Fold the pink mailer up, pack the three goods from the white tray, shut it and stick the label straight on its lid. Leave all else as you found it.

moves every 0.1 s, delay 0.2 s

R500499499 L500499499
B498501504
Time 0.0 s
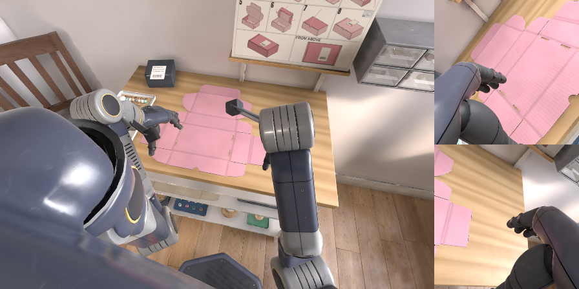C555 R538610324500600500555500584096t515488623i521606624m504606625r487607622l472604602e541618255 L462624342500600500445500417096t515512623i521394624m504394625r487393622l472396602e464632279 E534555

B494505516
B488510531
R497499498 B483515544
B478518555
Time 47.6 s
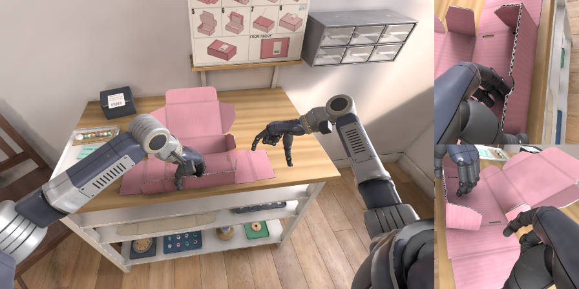C546 R539625362461587471417480552080t518469614i521588626m505540564r490538558l478537554e591608294 L479632341486598485432479430059t518490625i520414625m504418625r488422622l473420609e408593284 E486546

R495499505487511506500
R495499505488511506500
R495499505488512506500
R495499505488512506500
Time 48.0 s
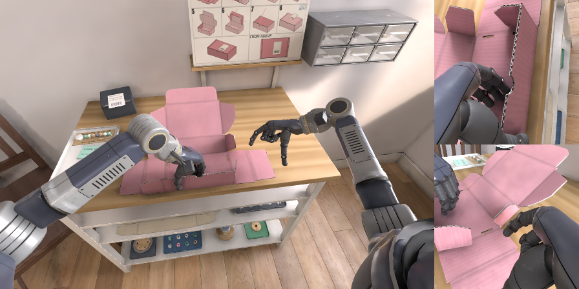C546 R536624364449578463428485567080t518469614i521588626m505540564r490538558l478537554e590609294 L479632341486598485432479430059t518490625i520414625m504418625r488422622l473420609e408593284 E486546

R495499506488512505500
R495499505487512505500
R495499504488512506500
R495499504488512506500e500504495
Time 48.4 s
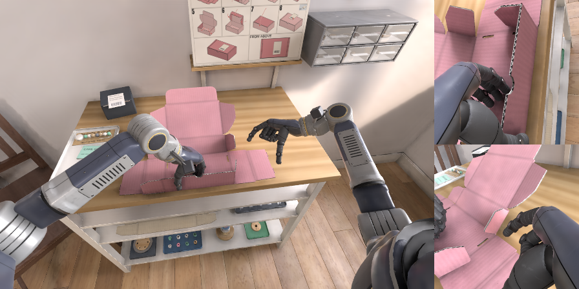C546 R534623367434564460444495583080t518469614i521588626m505540564r490538558l478537554e588612292 L479632341486598485432479430059t518490625i520414625m504418625r488422622l473420609e408593284 E486546

R495499505488512506500
R495499505488512506500
R495499504488511505500
R494499504488511505500
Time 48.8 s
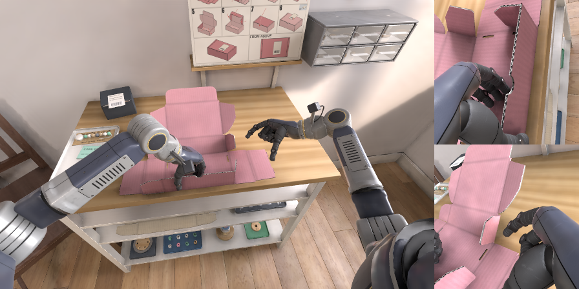C546 R531622369422549463461507592080t518469614i521588626m505540564r490538558l478537554e588614289 L479632341486598485432479430059t518490625i520414625m504418625r488422622l473420609e407593284 E486546

R493499504488512506500
R492499505487512506500
R487500507488511505500
R480502510490510505500
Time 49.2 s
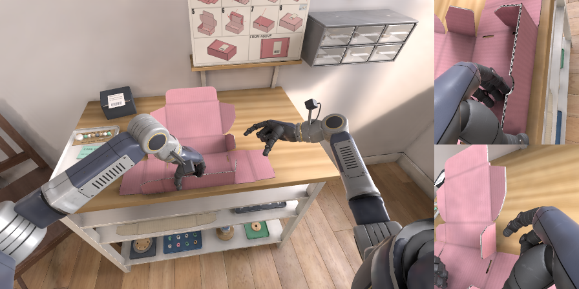C546 R529621372413537468474520594080t518469614i521588626m505540564r490538558l478537554e586616287 L479632341486598485432479430059t518490625i520414625m504418625r488422622l473420609e408593284 E486546

R469502509493507504500
R456502504497503501500e490502507
R461502497
R480503490501501500500
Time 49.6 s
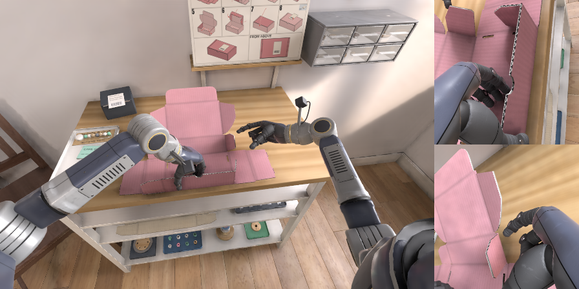C546 R520621376406526476486534593080t518469614i521588626m505540564r490538558l478537554e583618288 L479632341486598485432479430059t518490625i520414625m504418625r488422622l473420609e407593284 E486546

R495502486503501500500
R499498484504502499500
R498497483505503499500
R496498482506504499500i498498500
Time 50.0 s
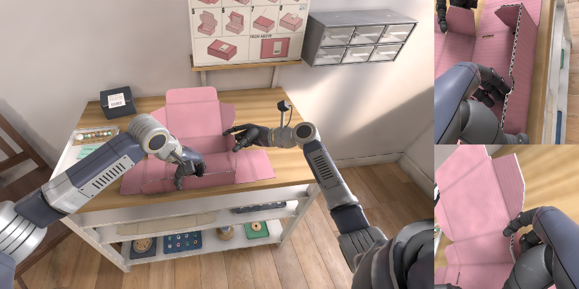C546 R510622373406526478487532594081t518469614i521589626m505540564r490538558l478537554e580621285 L479632341486598485432479430059t518490625i520414625m504418625r488422622l473420609e408593284 E486546

R496500482505505499500i497496499
R496502481504505499500i496495499
R497504481505505499500i496494499
R498508482507504499500i496495500
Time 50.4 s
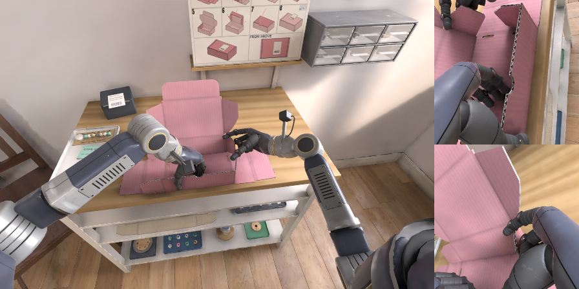C546 R509621366405529487494524597081t518469614i522589625m505540564r490538558l478537554e576627275 L479632341486598485432479430059t518490625i520414625m504418625r488422622l473420609e408593284 E486546

R498510486507503499500i496497501
R497510492505501500500i497497501
R497511497505499500500i498500501
R498513499506499500500i499505501
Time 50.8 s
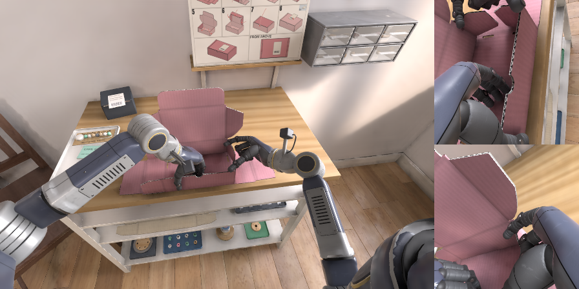C546 R509622359405531498502513599078t518469614i520584625m505540564r490538558l478537554e566633262 L479632341486598485432479430059t518490625i520414625m504418625r488422622l473420609e408593284 E486546

R499513500505500500500i500510500
Rt496502501i500513499
Rt491504502i498509498
Rt487506503i494506497
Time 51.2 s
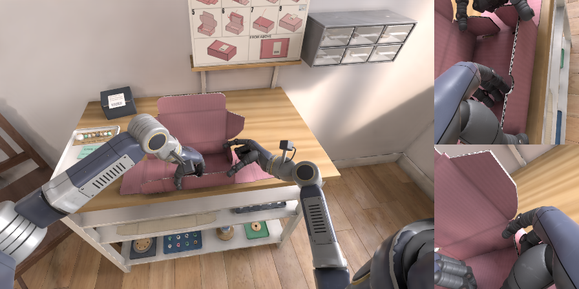C546 R508624359404530501502502600080t523468613i522586627m505540564r490538558l478537554e561634258 L479632341486598485432479430059t518490625i520413625m504418625r488422622l473420609e408593285 E486546

Rt485507503
Rt485507503i494500499
R498510501
L496509498
